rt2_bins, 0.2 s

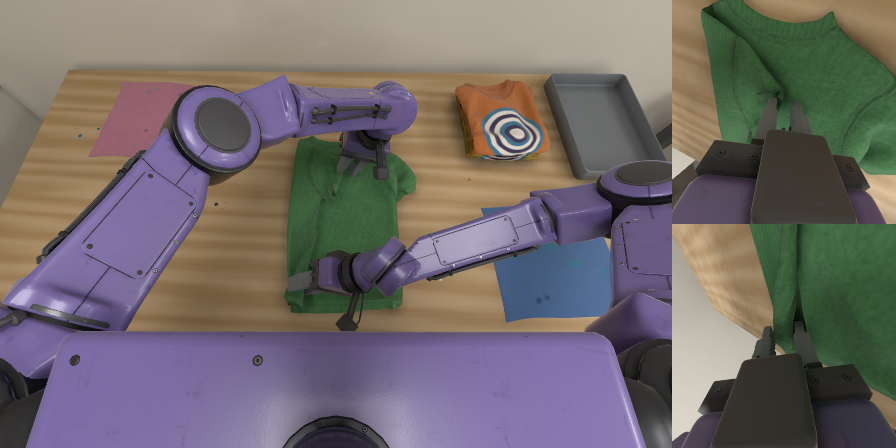R 254 69 30, 1 74 -67, 0 -67 -74, 30. L 530 -25 23, 1 34 -94, -1 -94 -34, 22. Base. Head 0 66. Camera 109 0 653, 41 0 -91, 0 -100 0

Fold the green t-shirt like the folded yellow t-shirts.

0 127 116 129 118 130 128 173 128 114 128 111 130 128 196 128 128 128 128 128
